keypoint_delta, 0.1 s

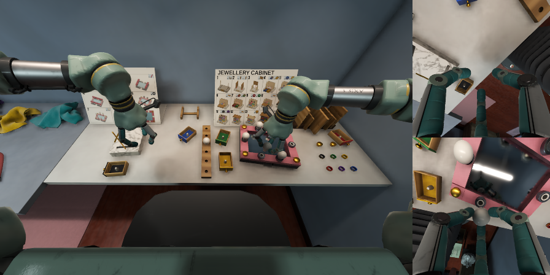R 252 454 336, 0 100 0, 97 0 -25, 30, tips 0 -23 147, 20 11 147, -19 11 147. L -232 393 320, 0 100 0, 94 0 -35, 46, tips 0 31 146, 26 -15 146, -27 -15 146. Base. Head 0 50. Camera 1380, 0 77 64, 100 0 0

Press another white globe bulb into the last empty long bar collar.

R499501500515500496486500503t500503499i496497498m505497498 L500500499504500499495500503t500499500i501499500m500500500 B500500500 E499500
